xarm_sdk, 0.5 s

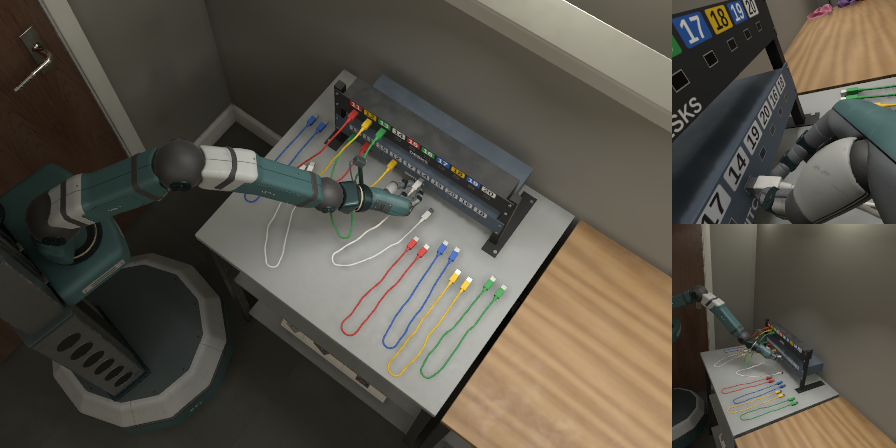R 734 -415 899, 86 12 -50, 10 -99 -6, 2, tips 16 35 123, 16 59 125, 7 45 63. Base. Camera 111 -866 2480, 25 30 -92, 75 -67 -1
arm.set_servo_cartesian([734.1, -414.9, 899.1, -172.7, -59.5, -0.7])
arm.set_gripper_position(20)
arm.move_thumb(15.8, 34.9, 123.4)
arm.move_index(15.9, 59.3, 124.7)
arm.move_middle(6.7, 45.1, 62.5)
base.move(0.0, 0.0, 0.0)

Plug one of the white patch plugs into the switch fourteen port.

arm.set_servo_cartesian([738.8, -414.1, 900.1, -172.7, -59.5, -0.7])
arm.set_gripper_position(0)
arm.move_thumb(20.8, 71.0, 104.4)
arm.move_index(23.3, 24.3, 104.9)
arm.move_middle(6.6, 44.8, 63.2)
base.move(0.1, 0.0, 0.0)
